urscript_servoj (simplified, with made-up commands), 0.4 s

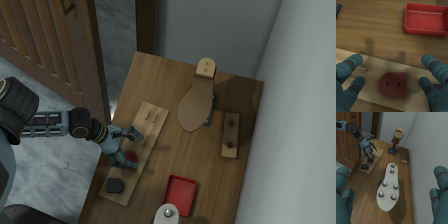R joints 43 28 -21 88 107 -91 15, 493 -78 411, -14 92 -36, 93 25 26, 112, tips 19 -66 131, 19 66 131, -19 66 131, -19 -66 131. L joints -45 -10 29 128 28 -43 68, 297 388 88, 65 17 -74, 25 -97 0, 81, tips 19 48 131, 19 -49 131, -19 -49 131, -19 49 131. Torso joints 795. Base. Camera 602 -181 1706, -14 41 -90, 92 39 3
right: servoj([0.7472, 0.4893, -0.3581, 1.5330, 1.8612, -1.5952, 0.2577])
right: rq_move(0)
right: set_thumb([0.019, -0.066, 0.131])
right: set_index([0.019, 0.066, 0.131])
right: set_middle([-0.019, 0.066, 0.131])
right: set_ring([-0.019, -0.066, 0.131])
left: servoj([-0.7874, -0.1829, 0.4994, 2.2279, 0.4804, -0.7467, 1.1945])
left: rq_move(71)
left: set_thumb([0.019, 0.048, 0.131])
left: set_index([0.019, -0.049, 0.131])
left: set_middle([-0.019, -0.049, 0.131])
left: set_ring([-0.019, 0.049, 0.131])
set_torso([0.795])
set_base([0.000, 0.000, 0.0000])

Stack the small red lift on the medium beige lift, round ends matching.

left: servoj([-0.7845, -0.1777, 0.4746, 2.1779, 0.4630, -0.6969, 1.1989])
left: set_middle([-0.019, -0.048, 0.132])
set_base([0.000, 0.000, 0.0001])
